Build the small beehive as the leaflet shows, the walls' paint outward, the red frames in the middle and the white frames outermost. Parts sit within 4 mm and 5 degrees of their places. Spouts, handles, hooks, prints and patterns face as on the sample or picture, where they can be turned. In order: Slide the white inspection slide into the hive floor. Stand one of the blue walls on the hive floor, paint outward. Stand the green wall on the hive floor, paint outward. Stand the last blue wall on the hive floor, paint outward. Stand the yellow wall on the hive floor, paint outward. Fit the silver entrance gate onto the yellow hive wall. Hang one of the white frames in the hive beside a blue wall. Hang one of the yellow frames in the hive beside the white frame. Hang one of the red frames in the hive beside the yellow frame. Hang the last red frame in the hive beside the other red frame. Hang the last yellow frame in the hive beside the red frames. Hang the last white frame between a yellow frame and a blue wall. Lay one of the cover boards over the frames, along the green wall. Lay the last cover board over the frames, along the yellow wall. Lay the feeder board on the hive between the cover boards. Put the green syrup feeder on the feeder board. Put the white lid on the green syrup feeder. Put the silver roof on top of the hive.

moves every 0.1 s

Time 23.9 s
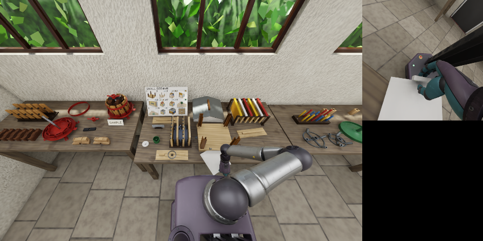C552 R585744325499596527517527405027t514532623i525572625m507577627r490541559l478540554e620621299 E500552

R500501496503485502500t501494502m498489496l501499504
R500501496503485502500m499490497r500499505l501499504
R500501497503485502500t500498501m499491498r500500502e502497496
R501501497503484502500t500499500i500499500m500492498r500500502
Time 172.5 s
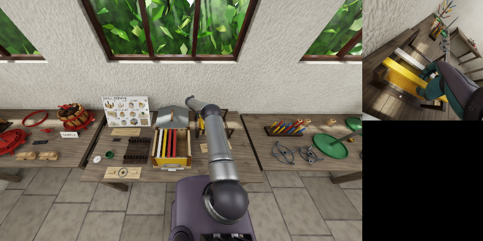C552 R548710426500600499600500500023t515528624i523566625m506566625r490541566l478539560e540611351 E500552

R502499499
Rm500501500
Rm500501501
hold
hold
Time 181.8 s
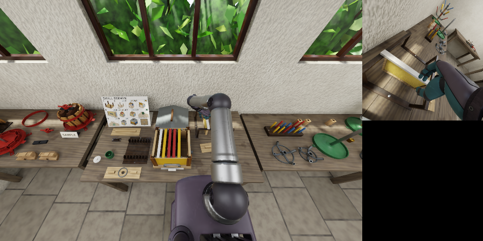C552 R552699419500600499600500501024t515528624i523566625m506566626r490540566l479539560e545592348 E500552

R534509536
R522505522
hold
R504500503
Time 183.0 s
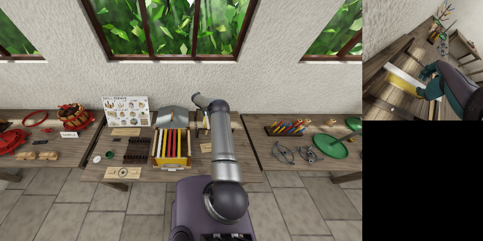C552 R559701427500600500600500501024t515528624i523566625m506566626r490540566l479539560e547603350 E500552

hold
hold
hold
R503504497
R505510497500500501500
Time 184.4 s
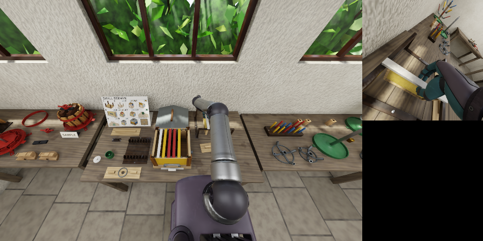C552 R561709426500600500600500500024t515528624i523566625m506566626r490540566l479539560e547608350 E500552

R500500499
Rt500504500i500495500
Rt500499500i500495500m500501500
Rt500504499i500498499m500498499
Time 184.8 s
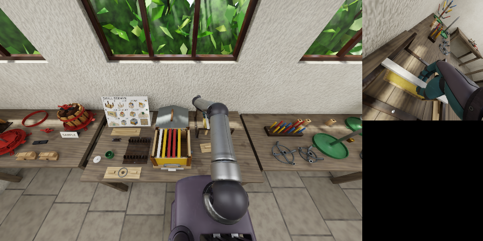C552 R561709426500600500600500500018t515529624i524561626m506562625r490540566l479539560e547608350 E500552

R501499498t501511497i499496498m500495498r500500497l500500498
R501497498t502518494i499494497m500492497l501500497
R501492499i499493498r500500497
R501482499r500500497l501501497e499486498
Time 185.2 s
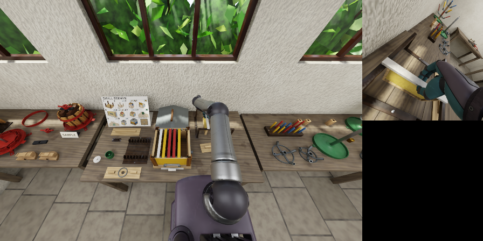C552 R561708426500600500600500500015t516532624i524562625m507562625r490540563l479539557e547608350 E500552

R501470499t501515496i499492498m499492497r500500497e500478498
R500455499l500500498e500465494
R501441499r500500497l500500498
R501430499
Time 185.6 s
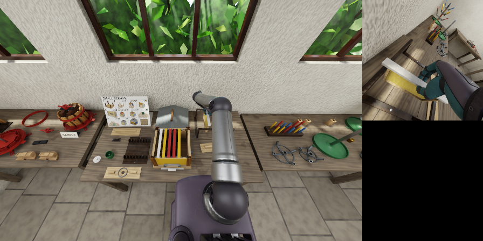C552 R561695426500600500600500500015t515531624i524561625m506561625r490540560l479540554e548598349 E500552

R500426498
R498424495r500501498l500501498
R494426490
R486432481
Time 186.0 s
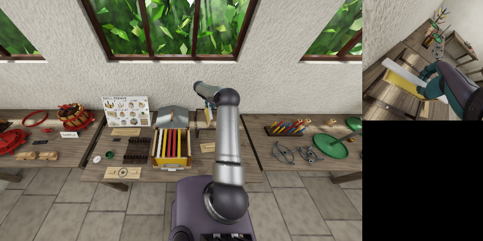C552 R560672425500600500600500500015t515531624i524561625m506561625r490541558l478541552e549583344 E500552

R479441471r500501499l500501499
R469455460
R462469451e488453473
R457483445r499501499
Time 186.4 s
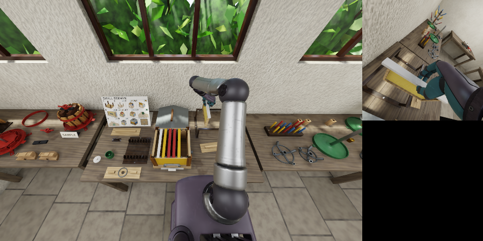C552 R550658413500600500600500500015t515531624i524561625m506561625r490541557l478542551e548567336 E500552

R454493441500500500500
R454499440
R453501440
R453501440
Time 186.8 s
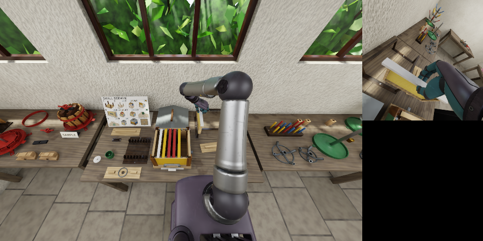C552 R536658395500600501600500500015t515531624i524561625m506561625r490542556l478542551e544556329 E500552

R454501440
R454502440
R454503440
R455503441
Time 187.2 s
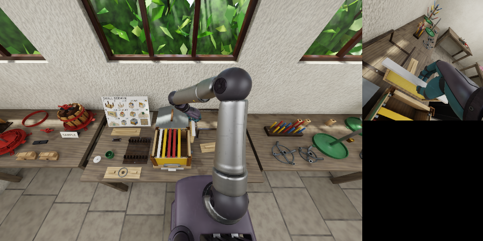C552 R521659377500600501600500500015t515531624i524561625m506561625r490542556l478542551e538550323 E500552

R456504443
R462505451
R471505461
R482504475
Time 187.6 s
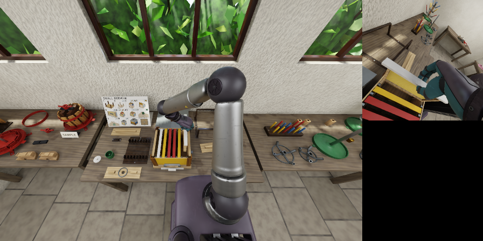C552 R509660362500600501600500500015t515531624i524561625m506561625r490542556l478542551e533548320 E500552

hold
hold
hold
hold
hold
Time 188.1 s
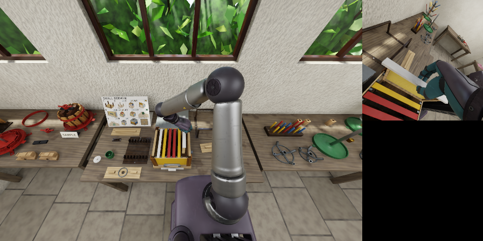C552 R507661360500600500600500500015t515531624i524561625m506561625r490542556l478542551e532548320 E500552

hold
R502499499
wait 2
R503510499500499499500
R504522499
R504541499
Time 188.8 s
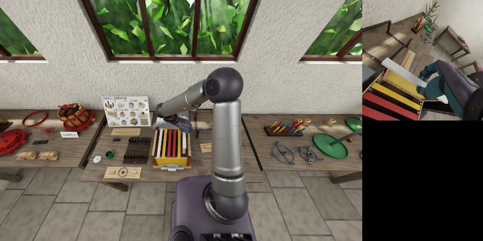C552 R508663360500600500600500501015t515531624i524561625m506561625r490542556l478542551e531549322 E500552

R503554499501499500500
R502562499
R501564500502499500500e479539528
R501561500503500500500
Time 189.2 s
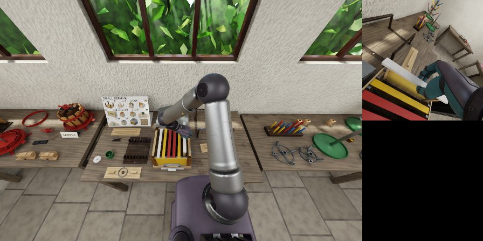C552 R508681360500600501600500501015t515531624i524561625m506561625r490542556l478542551e527559330 E500552

R501556500503500500500
R502543498503500500500
R502531496
R501518495500500500500
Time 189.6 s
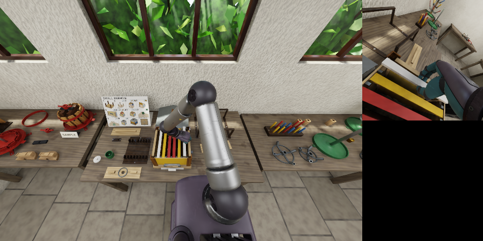C552 R509696360501600503600499502015t515531624i524561625m506561625r490542556l478542551e521569336 E500552

R501511496498500500500
R501507499497500501500
R501507500
R501504501
